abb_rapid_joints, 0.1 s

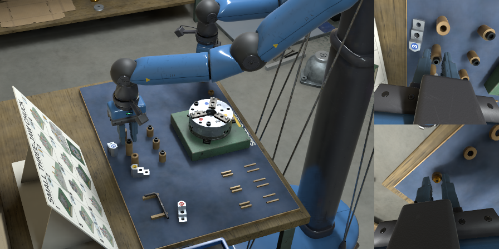R joints 4 -27 118 0 -92 -154, 269 -229 50, 0 0 -100, 49 87 0, 20. L joints -21 36 46 0 -83 -68, 597 13 71, 0 0 -100, -100 0 0, 22. Torso joints 828. Base. Camera 933 1249 1250, -29 -69 -66, -93 35 4
T_ROB_R: MoveAbsJ [4.0,-26.6,118.2,-0.1,-91.7,-154.4], vmax, fine, tool0;
T_ROB_R: g_MoveTo 20.0;
T_ROB_L: MoveAbsJ [-21.3,36.4,46.3,0.0,-82.8,-68.4], vmax, fine, tool0;
T_ROB_L: g_MoveTo 22.0;
Set_torso [828.3];
Set_base [0.0,0.0,0.0];

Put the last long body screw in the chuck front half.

T_ROB_L: MoveAbsJ [-21.3,36.3,46.0,0.0,-82.5,-68.4], vmax, fine, tool0;
Set_base [-0.1,0.2,0.0];
